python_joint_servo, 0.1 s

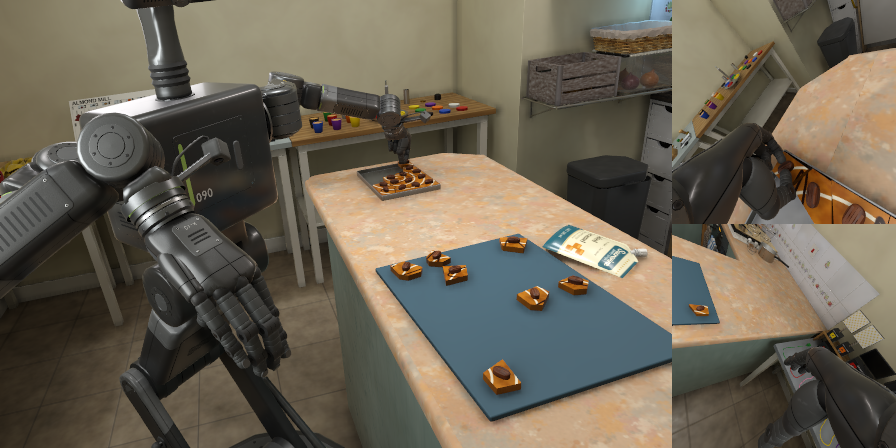R joints 66 64 -41 130 -113 97 -127, 399 -266 1133, 0 0 -100, 100 0 0, 96, tips 15 -12 123, 21 106 124, 4 106 125, -13 107 122, -28 104 102. L joints 93 133 -110 88 50 -60 81, -30 796 931, 1 0 -100, 33 -94 0, 3, tips 17 -33 107, 18 -57 108, 7 -45 63, -10 -43 56, -22 -41 51. Torso joints 354. Base. Camera 781 -538 1458, -58 69 -42, 79 60 -10
right.servo_j([1.156, 1.120, -0.712, 2.262, -1.973, 1.699, -2.214])
right.gripper.move(0.096)
right.move_thumb(0.015, -0.012, 0.123)
right.move_index(0.021, 0.106, 0.124)
right.move_middle(0.004, 0.106, 0.125)
right.move_ring(-0.013, 0.107, 0.122)
right.move_little(-0.028, 0.104, 0.102)
left.servo_j([1.619, 2.330, -1.912, 1.542, 0.875, -1.051, 1.410])
left.gripper.move(0.003)
left.move_thumb(0.017, -0.033, 0.107)
left.move_index(0.018, -0.057, 0.108)
left.move_middle(0.007, -0.045, 0.063)
left.move_ring(-0.010, -0.043, 0.056)
left.move_little(-0.022, -0.041, 0.051)
torso.move(0.354)
base.move(0.000, 0.000, 0.000)

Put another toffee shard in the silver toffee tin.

left.servo_j([1.626, 2.323, -1.927, 1.536, 0.868, -1.045, 1.420])
left.gripper.move(0.001)
left.move_thumb(0.017, -0.040, 0.103)
left.move_index(0.020, -0.048, 0.103)
left.move_ring(-0.011, -0.043, 0.056)
left.move_little(-0.021, -0.041, 0.052)
